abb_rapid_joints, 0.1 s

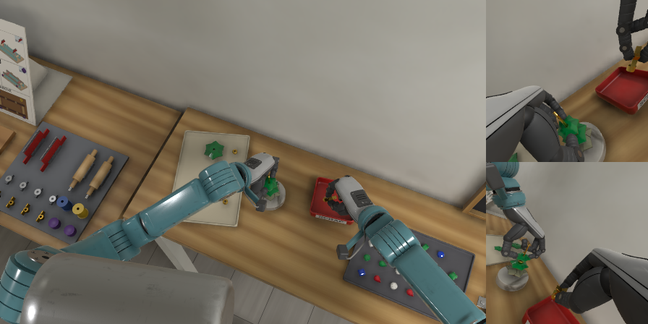R joints 67 51 -86 107 53 -21 34, 491 -92 1021, 11 41 -91, 75 56 34, 0, tips 15 38 124, 16 55 125, 6 45 63. L joints 27 12 -37 107 7 -82 45, 483 58 970, 2 -21 -98, -100 0 -2, 16, tips 17 -25 107, 17 -67 107, 6 -43 69. Torso joints 415. Base. Camera 68 -161 2038, 37 25 -89, 45 -89 -7
T_ROB_R: MoveAbsJ [66.6,50.6,-86.0,106.5,53.4,-21.1,34.5], vmax, fine, tool0;
T_ROB_R: g_MoveTo 0.0;
T_ROB_R: Set_thumb [14.8,37.6,124.1];
T_ROB_R: Set_index [16.3,54.7,124.8];
T_ROB_R: Set_middle [6.2,44.8,62.6];
T_ROB_L: MoveAbsJ [26.5,11.6,-36.5,107.1,7.2,-81.9,44.9], vmax, fine, tool0;
T_ROB_L: g_MoveTo 15.6;
T_ROB_L: Set_thumb [16.9,-24.7,106.5];
T_ROB_L: Set_index [17.2,-67.2,107.4];
T_ROB_L: Set_middle [6.2,-43.4,68.9];
Set_torso [415.3];
Set_base [0.0,0.0,0.0];

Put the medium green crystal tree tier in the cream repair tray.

T_ROB_R: g_MoveTo 0.6;
T_ROB_R: Set_thumb [16.2,46.9,121.2];
T_ROB_R: Set_index [17.7,46.3,121.7];
T_ROB_R: Set_middle [6.2,44.8,62.5];
T_ROB_L: MoveAbsJ [30.5,13.2,-38.1,109.8,10.3,-86.4,47.4], vmax, fine, tool0;
T_ROB_L: g_MoveTo 0.5;
T_ROB_L: Set_thumb [17.1,-29.9,105.2];
T_ROB_L: Set_index [17.6,-61.7,105.5];
T_ROB_L: Set_middle [6.2,-43.4,66.9];
